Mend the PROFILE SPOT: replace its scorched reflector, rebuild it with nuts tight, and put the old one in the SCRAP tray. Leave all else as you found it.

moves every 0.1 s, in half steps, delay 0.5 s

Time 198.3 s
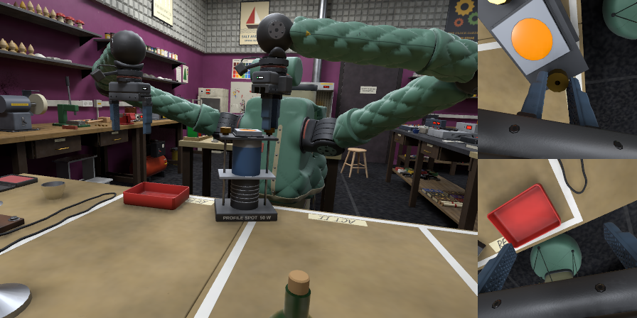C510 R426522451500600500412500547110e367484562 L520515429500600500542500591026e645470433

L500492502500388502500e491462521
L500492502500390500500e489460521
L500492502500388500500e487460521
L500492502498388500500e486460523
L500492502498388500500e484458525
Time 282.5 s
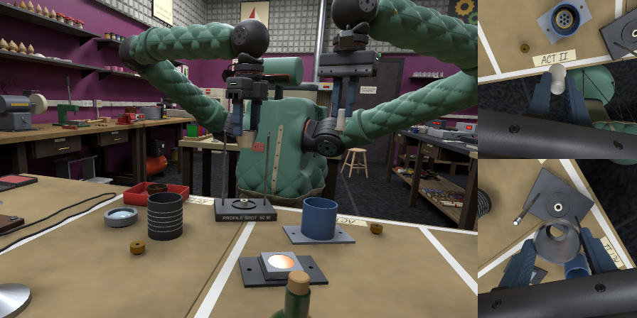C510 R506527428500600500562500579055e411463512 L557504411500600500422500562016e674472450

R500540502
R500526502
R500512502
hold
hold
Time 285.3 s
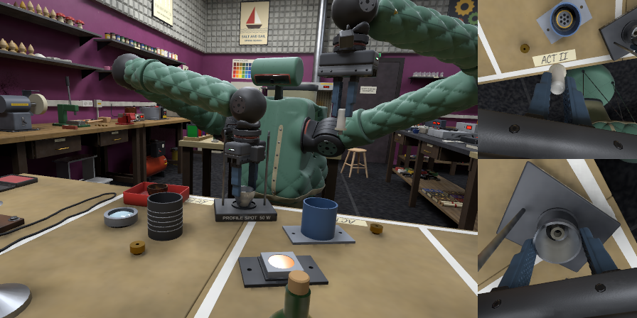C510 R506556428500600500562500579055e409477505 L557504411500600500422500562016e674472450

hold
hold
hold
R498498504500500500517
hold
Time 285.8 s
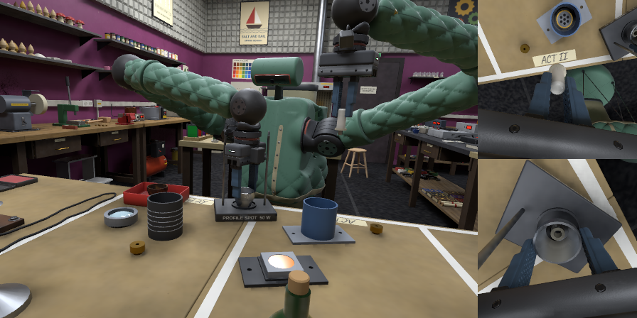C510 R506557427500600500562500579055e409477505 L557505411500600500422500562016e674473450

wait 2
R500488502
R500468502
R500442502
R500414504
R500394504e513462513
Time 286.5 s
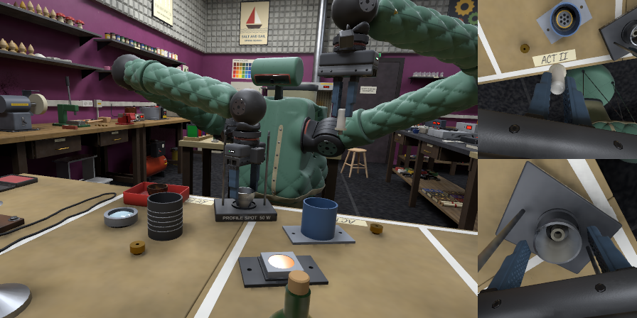C510 R506557428500600500562500579072e408477505 L557505411500600500422500562016e674472450

R500386504e515458515
R496384500500500500516e515462513 L494492506
R486384493e513466511 L477484511
R471396482 L453474517
R450414469 L426466527
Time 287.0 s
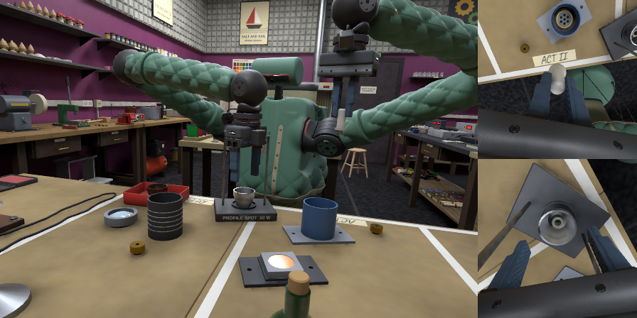C510 R506540428500600500562500579072e409470509 L557505411500600500422500562016e674473450

R431444455 L408464534e421446481
R417474445 L397468540e413442482
R416504440 L395480539e411452480
R416530440 L395500539e407462476
R423550445498500502500 L402524536e412474472
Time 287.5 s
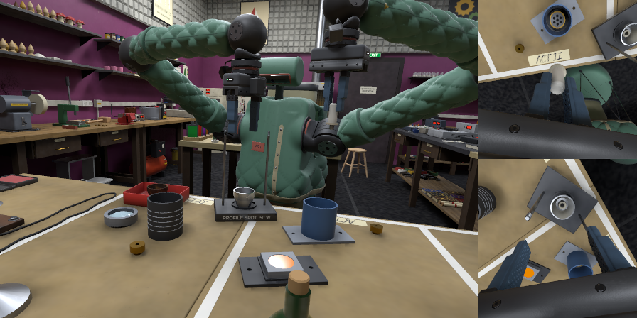C510 R501513424500600500562500579072e411461514 L548500413500600500422500562016e667467448

R429562447 L412550534e420488469
R435572452 L426570529e430502467
R440580460 L444588522e444518466
R452582469 L461600518e456526465
R465580478 L477606513e466534466
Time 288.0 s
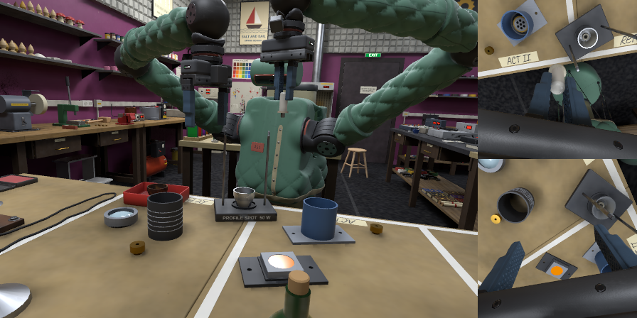C510 R477517406500600500562500579088e407468512 L518500423500600500422500562016e644453444

R479570487 L487608509e472538466
R490550495 L494602506e476540466
R496530502 L498596504e478538469
R498512504 L500576504e480534475
L500554502e483528479
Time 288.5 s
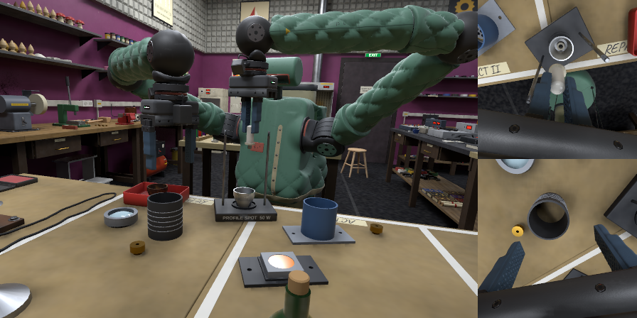C510 R465537397500600500562500579088e404480508 L507523427500600500422500562016e632456437

L500536502e485522483
L500522502
R500498502 L500510502
hold
hold
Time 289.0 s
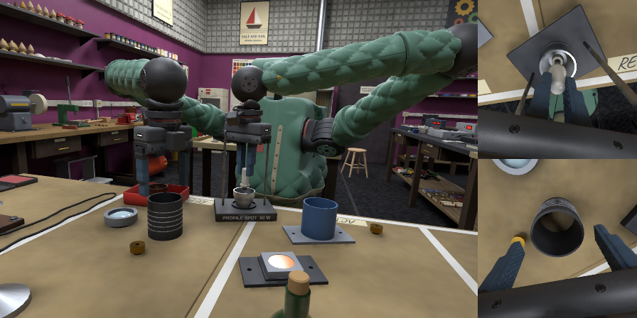C510 R463545396500600500562500579088e402484507 L506546428500600500422500562016e629463431

hold
L498496504
hold
L498500504
L500504502
L500506502
L500508502
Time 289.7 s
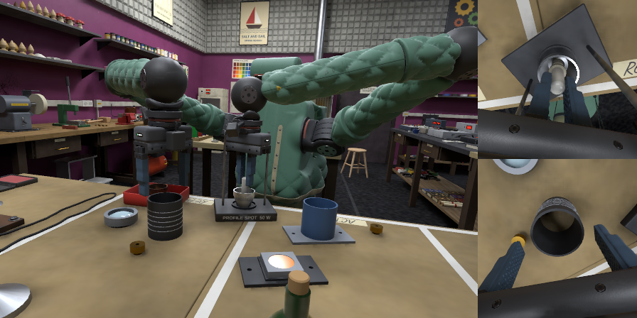C510 R463545396500600500562500579088e402484507 L506550427500600500422500562016e629465430

L500508504
L500506504
L498504504
hold
hold
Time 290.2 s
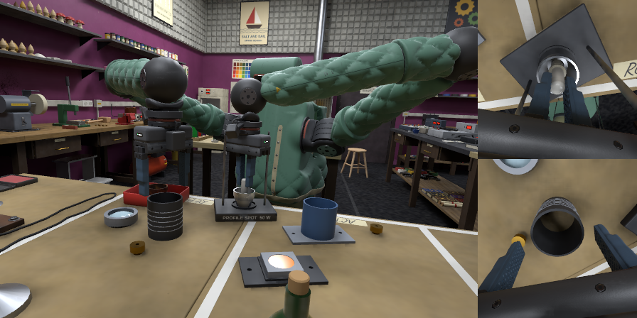C510 R463545396500600500562500579088e402484507 L506551428500600500422500562016e628465430

L500498502
hold
hold
hold
hold
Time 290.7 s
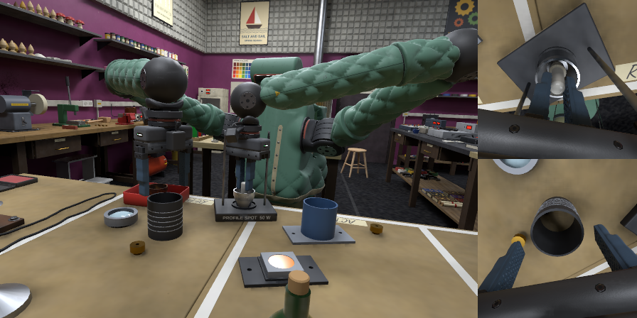C510 R463545396500600500562500579088e402484507 L506553428500600500422500562016e628466430

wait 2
L500502504
L500506504
L500510504
L500514502
L500516502
L500518504
L500522504
L500524502
L500526502
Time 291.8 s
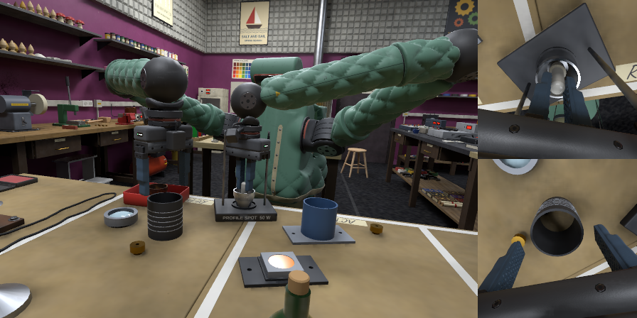C510 R464545396500600500562500579088e402484507 L506553428500600500422500562016e628466429

hold
L500526504
hold
hold
hold
L500510504
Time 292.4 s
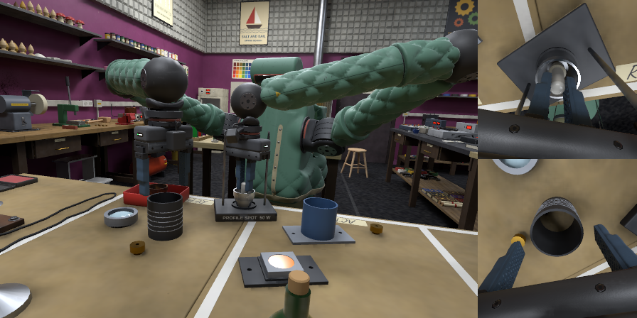C510 R464545396500600500562500579088e403484507 L506553428500600500422500562016e628467429

L500498504
L500496504
hold
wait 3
R500514504 L500496504500500500512
R500530502
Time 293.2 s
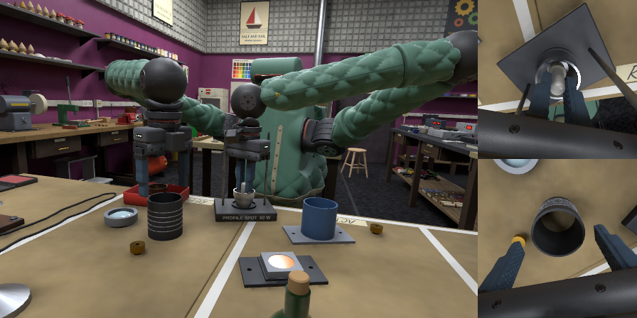C510 R463546396500600500562500579088e402484507 L506554428500600500422500562016e628467429

R500540502
R500538502
R500530504
R500520504
R500508502
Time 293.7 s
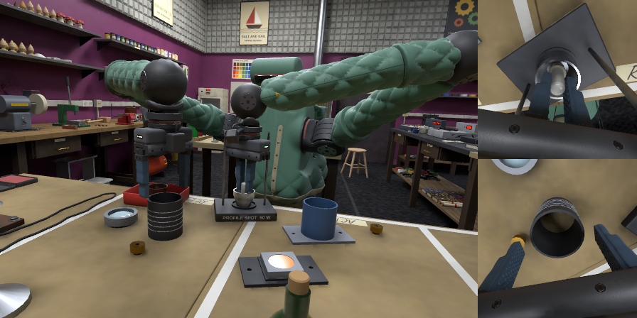C510 R463548396500600500562500579088e402485507 L506554428500600500422500562024e629467429

R500502502
hold
R500498504500500500477
L498496502
R500496502
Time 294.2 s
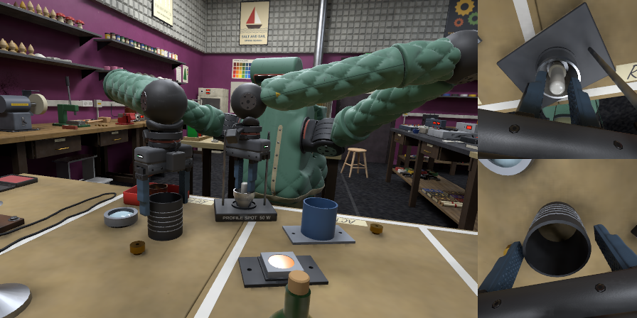C510 R463556396500600500562500579088e401489506 L506553428500600500422500562028e629467429

hold
hold
hold
hold
R498496504500500500490
hold
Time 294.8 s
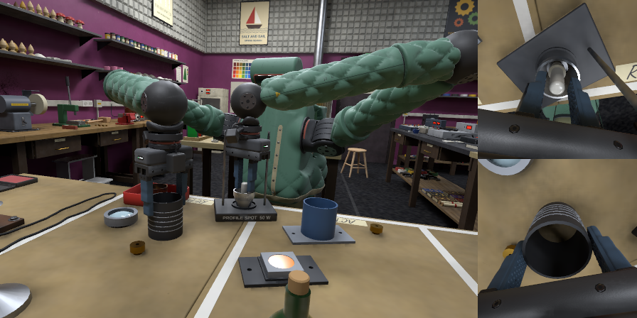C510 R464556396500600500562500579072e401489506 L506553428500600500422500562028e628467429

R500496502
hold
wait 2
R500476504 L500476504
R500452504 L500450504e496486506
R504422506 L500420504e499476514
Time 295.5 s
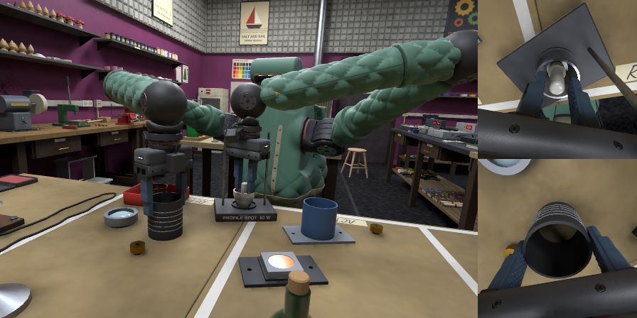C510 R464556396500600500562500579072e401489506 L506553428500600500422500562028e628467429

R507402510 L500400502e501472516
R513390515 L504388500500502500500e505474518
R519392517 L510390497500506500540e507478516
R527392522 L521392485500514500540e517490513
R534394528 L536402474500522498540e527498510
R546400535 L554422463500530498540e540514507
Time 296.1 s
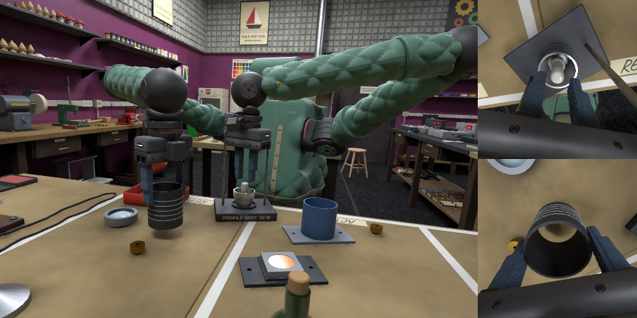C510 R464542397500600500562500579072e403482508 L506539428500600500422500562028e631461433

R553408542 L567442456500536500500e548528501
R561420548 L575470451500542500500e552542495
R567426554 L578494447500544500500e555550493
R572442559 L575524449500544498500e551558491
R576454563 L569540452498540498500e547560491
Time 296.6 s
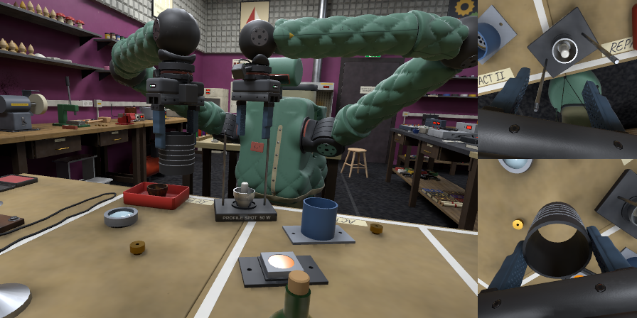C510 R472515403500600500562500579072e407469511 L514513422500600500432500574095e639458438

R580468565e524474502 L563560456498536498500e545562491
R578484563e522480497 L554572463500532500500e541560493
R565500552e517492491 L546586471500526500500e533558490
R548516537e511504487 L536592476498520500500e525554490
R525538522e503516484 L521590485498514500500e515546489
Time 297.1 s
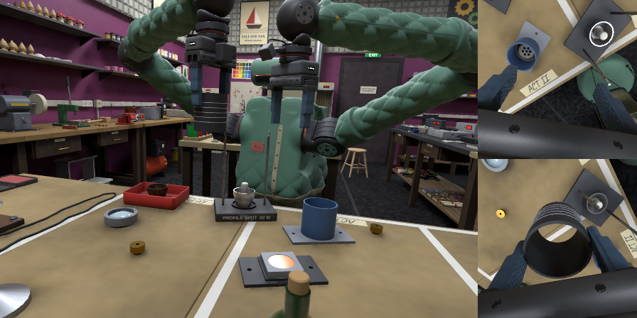C510 R489499415499600500562500579072e412458515 L532513410500600500462499592096e656471439

R507556510 L510578493500508500500e505538488
R498578504 L504556498e499524490
R498598504 L502538502e497520490
R500604504 L500516502e495510492
R502608502
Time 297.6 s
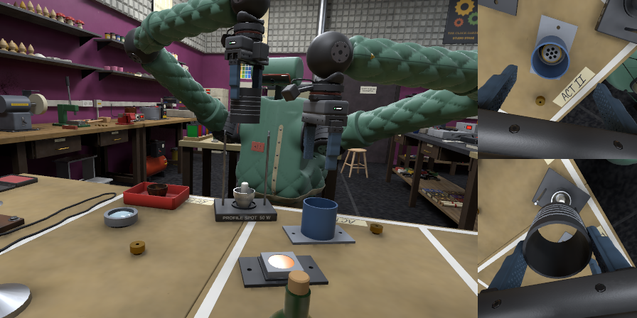C510 R506501428499600500562500579072e415454516 L545537400500600500487500599096e666485438

R500600502
R500596504
R498578504
R498558502e499534480
R500540502e503524484
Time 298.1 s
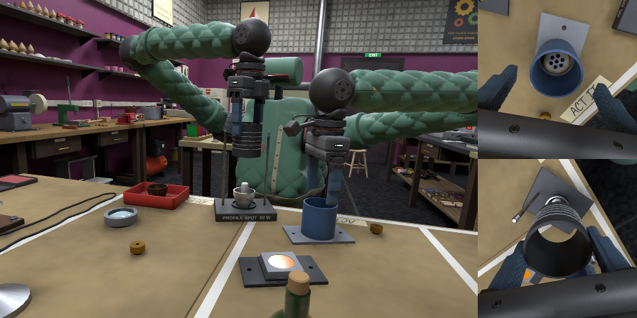C510 R506526428500600500562500579072e411464511 L546547400500600500488500599096e667488437

R500526504e503520486
R500510504e503516488
Re503512490
R500496502
hold
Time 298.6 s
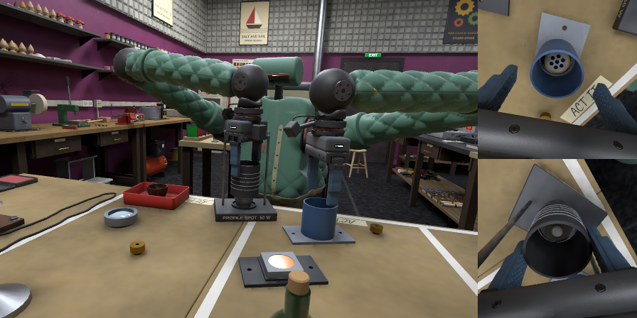C510 R506545428500600500562500579072e409472507 L546547400500600500488500599096e667488437

hold
hold
R498498502 L500496504
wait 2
R500500502
R500504502
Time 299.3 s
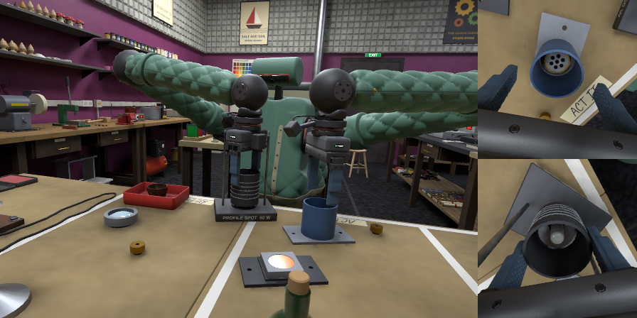C510 R506548428500600500562500579072e409473507 L546547400500600500488500599096e667488437

R500508502
R500508504
hold
hold
hold
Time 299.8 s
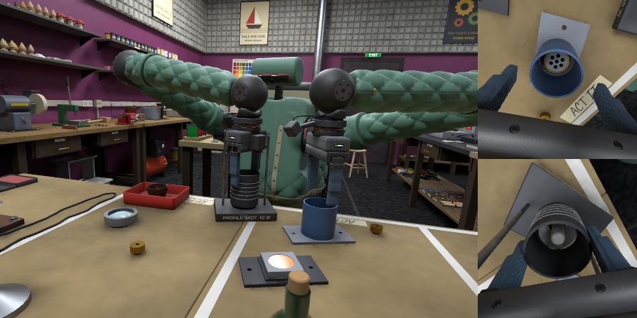C510 R506550427500600500562500579072e409474507 L546547400500600500488500599096e667488437

R498498502500500500516 L500516502
L500540500500502500500
L500564500
L498574502e489524485
L498568504
L500554504
